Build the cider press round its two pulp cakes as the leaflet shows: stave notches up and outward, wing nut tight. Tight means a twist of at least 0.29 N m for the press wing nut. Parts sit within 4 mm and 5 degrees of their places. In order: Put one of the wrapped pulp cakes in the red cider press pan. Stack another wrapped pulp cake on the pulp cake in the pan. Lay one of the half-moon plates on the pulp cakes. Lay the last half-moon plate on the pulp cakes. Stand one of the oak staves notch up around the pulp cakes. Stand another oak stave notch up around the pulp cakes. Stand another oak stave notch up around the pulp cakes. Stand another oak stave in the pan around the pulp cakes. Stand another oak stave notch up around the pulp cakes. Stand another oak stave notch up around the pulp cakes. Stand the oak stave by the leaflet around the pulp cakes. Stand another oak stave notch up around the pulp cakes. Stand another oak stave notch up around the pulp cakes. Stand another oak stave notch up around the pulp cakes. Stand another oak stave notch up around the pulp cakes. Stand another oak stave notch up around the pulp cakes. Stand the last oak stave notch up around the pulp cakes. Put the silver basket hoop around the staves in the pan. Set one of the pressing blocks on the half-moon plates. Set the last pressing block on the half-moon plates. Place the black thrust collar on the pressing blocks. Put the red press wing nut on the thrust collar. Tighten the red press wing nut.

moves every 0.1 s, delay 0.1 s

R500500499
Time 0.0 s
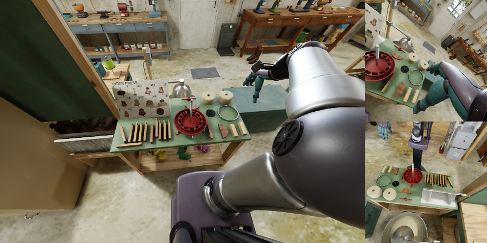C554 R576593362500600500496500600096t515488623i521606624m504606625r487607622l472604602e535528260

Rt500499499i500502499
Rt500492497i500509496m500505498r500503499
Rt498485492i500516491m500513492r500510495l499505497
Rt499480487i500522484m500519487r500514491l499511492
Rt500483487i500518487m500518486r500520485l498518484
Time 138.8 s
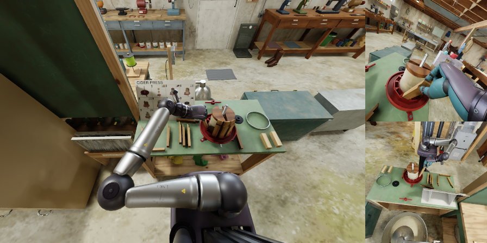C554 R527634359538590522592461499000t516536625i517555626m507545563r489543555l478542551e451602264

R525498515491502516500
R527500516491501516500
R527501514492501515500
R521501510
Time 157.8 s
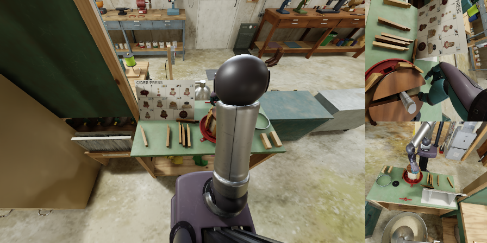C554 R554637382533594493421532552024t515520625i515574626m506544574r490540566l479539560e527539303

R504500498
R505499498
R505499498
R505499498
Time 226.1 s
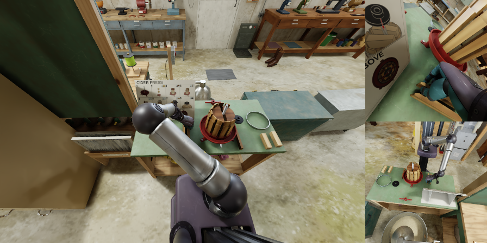C554 R508687377500600500600500503000t515535624i516555625m506543572r490541564l479539558e473576308

R502499499t501511497m500500497r500500497
Rm500500497l500500498
Rm500500497r499500497l500500498
hold
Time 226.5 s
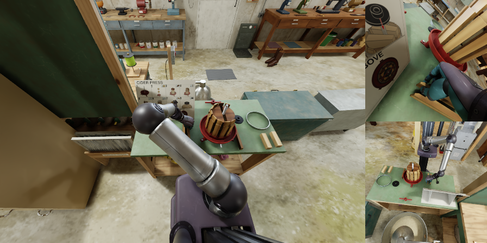C554 R508687377500600500600500503000t515536624i516555626m506544568r491540561l479540555e473576308

Rm500500497r500501497l500501498
hold
Rm500500497r500501498l500501498
R501497499t501509497i501490496
R501492499i501491496m500501498r499501499
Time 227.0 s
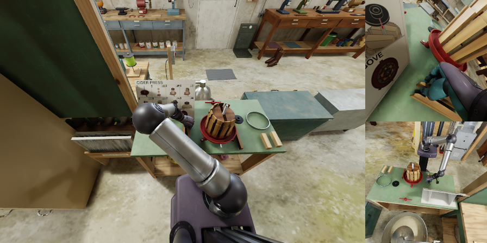C554 R509687377500600500600500503000t515536624i516555625m506544564r490541557l478541552e473575308

R501484498i501492497
R501475497t501508497m500501499r500501499l500500499
R501466494t501508498r500501499
R501457490
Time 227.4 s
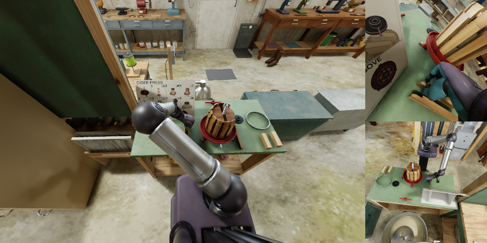C554 R509681376500600500600500503000t515536624i516555625m506545563r490542556l478542551e475571306

R501450481
R502445471r500501500
R502442460
R502442451
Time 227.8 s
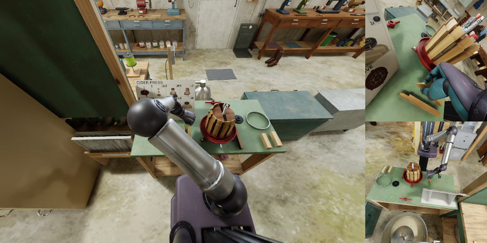C554 R509667370500600500600500503000t515535624i516555625m506545563r490543556l478542551e477562298

R504441454
R507440468499498501500
R512445496498495503500
R519456528497493505500
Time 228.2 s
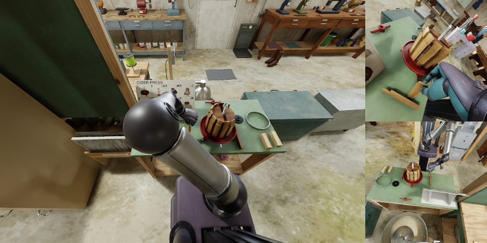C554 R510648358499600500600501504000t515535624i516555625m506545563r490543556l478542551e486547282

R524468553496491505500
R528476568496491505500
R530481573496490505500
R533482573496490506500
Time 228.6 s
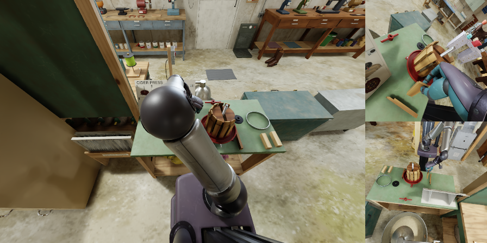C554 R517637376493600495599507515000t515536624i516554625m506545563r490543556l478542551e493545292

R539483569497490506500
R546483565497491506500
R554483558497491506500
R562483551496490506500i501494498
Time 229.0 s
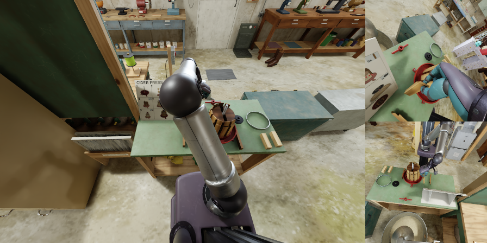C554 R530631397488599489596514524000t515536624i516554625m506545563r490543556l478542551e501550309

R568483541496490506500
R573483531496490505500
R577483519496490505500
R579484508496490505500
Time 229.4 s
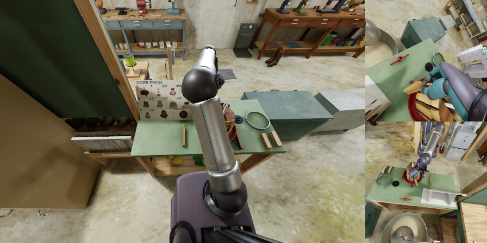C554 R549627408484597483592521532000t515537624i516554625m506545563r490543556l478542551e511553319

R578485498496491505500
R575487489496491504500
R568491481496492504500
R559496474497492503500
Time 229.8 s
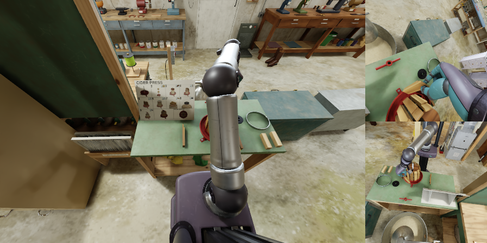C554 R575622407481595475587528541000t515537624i516555625m506545563r490543556l478542551e528554324

R547502469497493503500
R533508466497494502500
R520512468
R507515473
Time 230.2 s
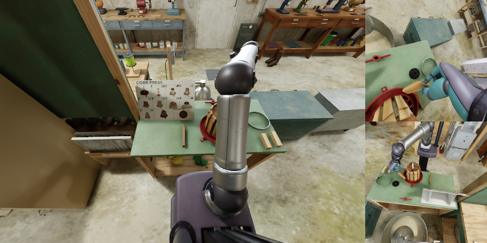C554 R587623399480594471583531546000t515536624i516555626m506545563r490543556l478542551e534551322

R499515479499499500500
R495513485
R495509490
hold
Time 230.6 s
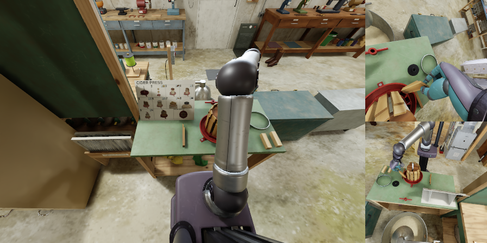C554 R588628392481593470583532546000t515536624i516555626m506545563r490543556l478542551e533548318

Rt501509497i501492497
hold
hold
hold
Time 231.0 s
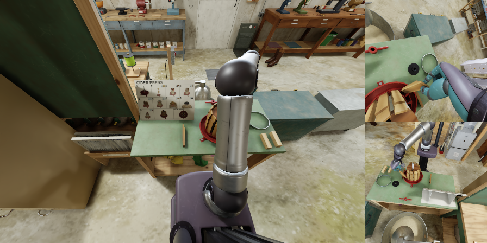C554 R587629391481593470583532546000t515536624i516555625m506545563r490543556l478542551e533547318

hold
hold
hold
hold
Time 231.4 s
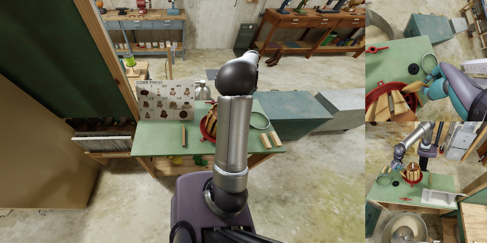C554 R587629391481593470583532546000t515536624i516555625m506545563r490543556l478542551e533547318

hold
R499499499
hold
hold
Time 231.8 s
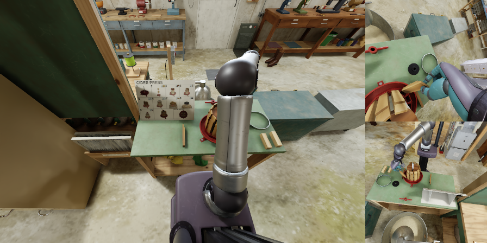C554 R587629391481593470583532546000t515536624i516555625m506545563r490543556l478542551e533547318

hold
hold
R496503493499499500500
R492506488497499500500
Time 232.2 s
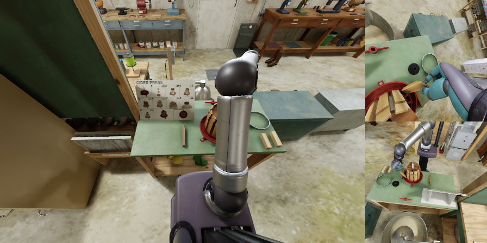C554 R587629391481593470583532546000t515536624i516555625m506545563r490543556l478542551e533547318

R490508487
R492508489
R496506494
R499505498
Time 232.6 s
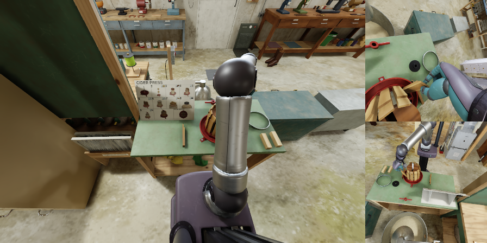C554 R584632388481593467582533546000t515536624i516555625m506545563r490543556l478542551e531546316

R502503505
R503502510501500499500
R499498504506501495500
R493496491511501492500
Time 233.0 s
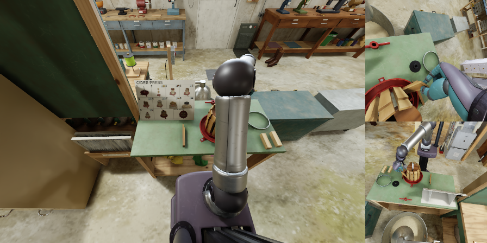C554 R584633390482593468582533546000t515536624i516555625m506545563r490543556l478542551e531547317

R488496478515502490500
R486497472516502491500
R485501471516501491500
R485503472514501492500
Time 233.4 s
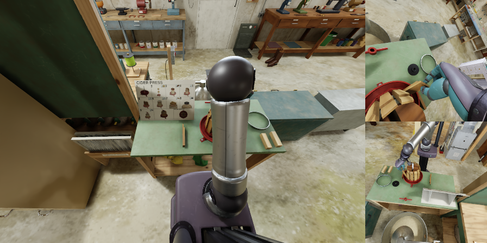C554 R581632385491598482586517548000t515536624i516555625m506545563r490543556l478542551e525542309

R488503479510500495500
hold
R498500495502500499500
hold
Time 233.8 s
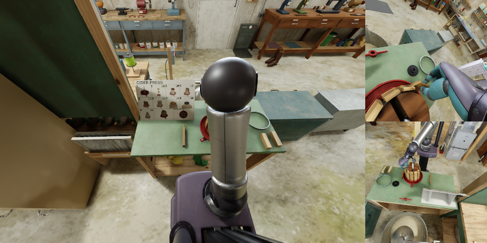C554 R578633379496600493587507550000t515536624i516555625m506545563r490543556l478542551e520537298

hold
hold
hold
R496502492503500499500
R493505487506501497500t501507498i501494498
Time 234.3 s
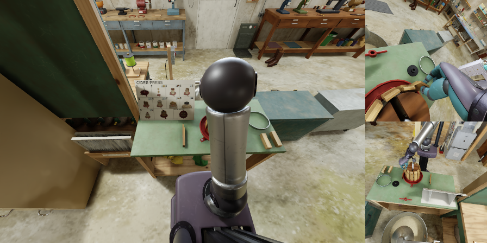C554 R578633379497600494587506549000t515536624i516555625m506545563r490543556l478542551e520537298

R493506487t500502499i500498499
R495505491t500499500i500501500
R499503496501500499500t500497500i500503500
Rt500496500i499504500
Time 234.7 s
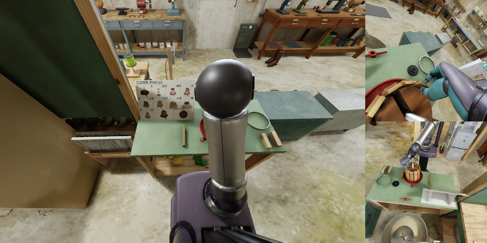C554 R576635376499600499587501549002t515534624i516557626m506545563r490543556l478542551e517536295

R501500499t500497500
Rt500499500i499504500m500499503r500498502l500499502
Rm500498504r500497504l500499503
Rm500499507r500498507l501498506
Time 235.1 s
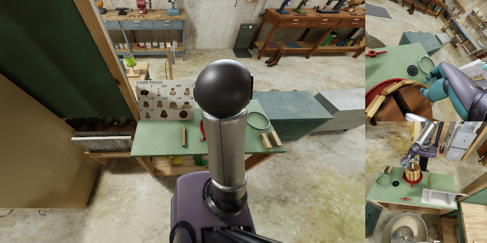C554 R576635376500600498587501549006t515532624i515561625m506544564r490542557l478541552e517537295

R500495499l500500504
R501488499r500500504l500500502
R498477499501501500500m500500502r500500502l500500502
R494465499501502500500m500500502r500500502
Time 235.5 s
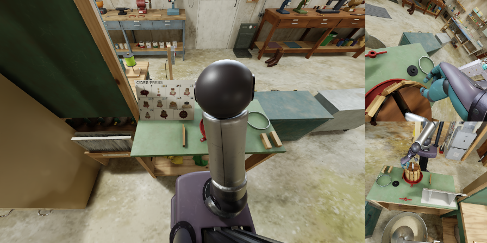C554 R576633376500600498587501549006t515532624i515562625m506544570r490540564l478540556e517536294

R478464500501504500500m500500502r500500502
R457471500500506500500m500500502l501500502
R436483500500508500500t500498500i500501500m500500502
R424492500500510500500m500500502
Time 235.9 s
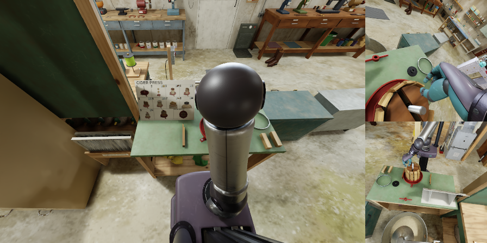C554 R568623377500600499589501545006t515532624i515562625m507543573r490540566l479540559e517534287

R419498500500511500500l500499501
R418500500500511500500e463512496
R420508500500511500500e460516501
R424520500500511500500
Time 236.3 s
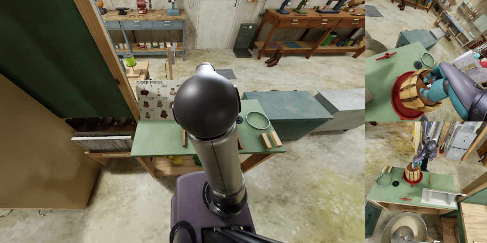C554 R542622377500600500594500534008t515530624i515563626m507543574r490540566l479539560e508536284

R433537500500510500500
R443552500500510500500
R453563500500510500500
R459569499500511501500
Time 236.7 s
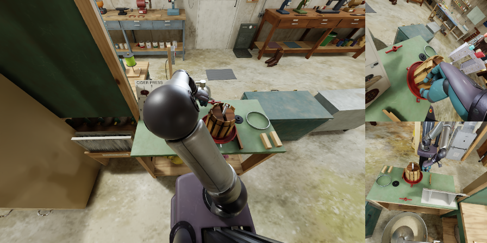C554 R519636377501600500598499522008t515530624i515563626m507543574r490540566l478539560e491546289

R463572499500511501500
R464573499500511501500
R466570500500510500500
R469564499500509500500
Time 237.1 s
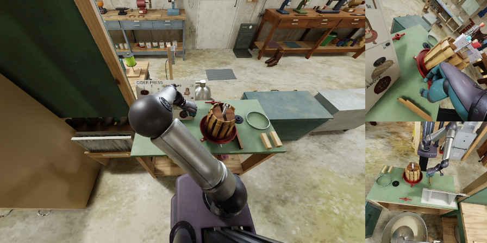C554 R507659377500600500599500510008t515530624i515563626m507543574r490540566l478539560e478560297

R475554499501507500500
R481541499501505501500
R488527499
hold
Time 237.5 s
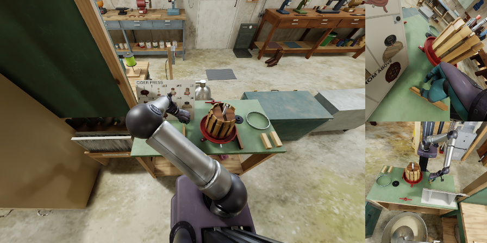C554 R500674377501600500600499504008t515530624i515563626m507543574r490540566l478539560e473569301

R498505499
R500501499500500500500
hold
hold
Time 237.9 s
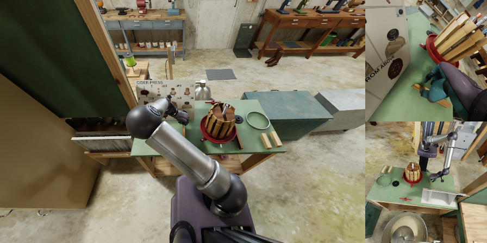C554 R499676377500600501600500503008t515530624i515563626m507543574r490540566l478539560e472572302

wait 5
R502498500
hold
hold
R501499499
hold
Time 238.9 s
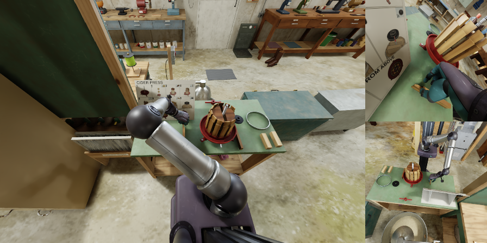C554 R499676377500600500600500503008t515530624i515563626m507543574r490540566l478539560e472572302

hold
R502507499500501500500
R502514499500502501500
R503523499
R503526499
R502524499500501500500
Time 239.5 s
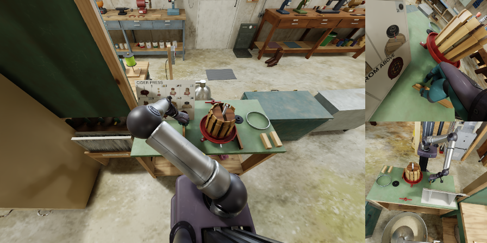C554 R500681377500600500600500502008t515530624i515563626m507543574r490540566l478539560e471575304

R501518499t500504500i500495500
R501511499
R501506499t500504500i500494500
Rt500504500i501494500
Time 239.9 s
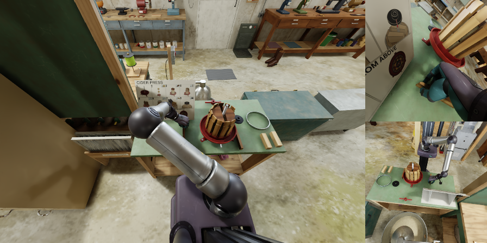C554 R500687377500600500600500501003t515533624i516559626m507543574r490540566l478539560e470579306

Rt500504500i501494500
Rt500504500i501494499
Rt501503499i501495498l500500499
Rt501507497i501491496m500500498r500500498l501501498
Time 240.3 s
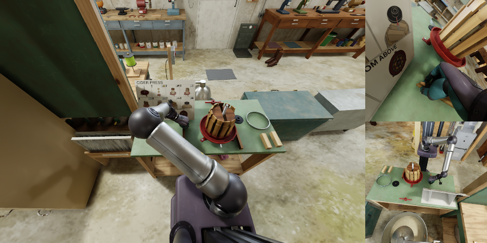C554 R500687377500600500600500501000t515535625i516556626m507543574r490540566l478539560e470579306

Rt501511496i502488495m500500497r500500497l501500497
R501497499t501510496i502490496m500500497l501501497
R501492499t501510497m500500497r500500497
R501483498t501509498i501491497m500500497r500500497l501500498
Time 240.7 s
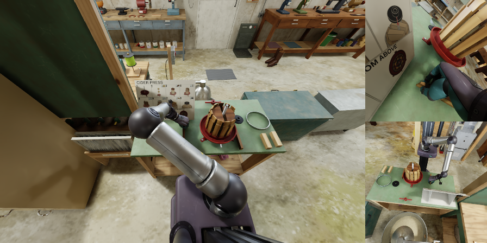C554 R500687377500600500600500501000t515536624i517555625m507543571r490540563l479540556e470578306

R501473497t501508498m500500497l500500498
R501463493i501491497m500500497r500500497l500500498
R501454488m500500497l500500498
R501447478m500500497r500501497l500501498
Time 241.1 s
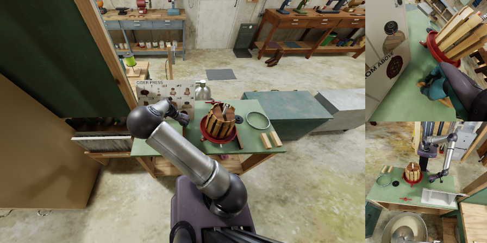C554 R500677376500600500600500501000t515535624i516555625m507544567r490540559l479540554e472571302

R501441466m500500497l500501498
R501439455i501492497m500500497l500501498
R501438447m500501498r499501498
R508440447499500501500
